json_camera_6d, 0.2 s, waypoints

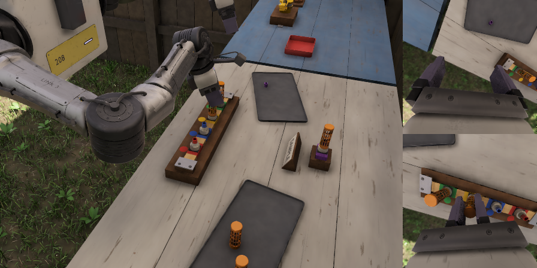R 38 -99 942, 36 70 62, 11 63 -77, 21. L 97 -366 1120, 31 74 60, -2 63 -77, 94. Camera 628, 0 -78 -63
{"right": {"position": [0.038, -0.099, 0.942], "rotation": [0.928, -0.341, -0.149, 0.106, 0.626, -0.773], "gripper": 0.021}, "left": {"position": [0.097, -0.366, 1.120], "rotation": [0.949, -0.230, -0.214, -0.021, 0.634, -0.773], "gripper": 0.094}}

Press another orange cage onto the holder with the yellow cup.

{"right": {"position": [0.038, -0.089, 0.950], "rotation": [0.928, -0.341, -0.149, 0.105, 0.625, -0.774], "gripper": 0.012}, "left": {"position": [0.097, -0.366, 1.120], "rotation": [0.949, -0.230, -0.214, -0.021, 0.634, -0.773], "gripper": 0.094}}
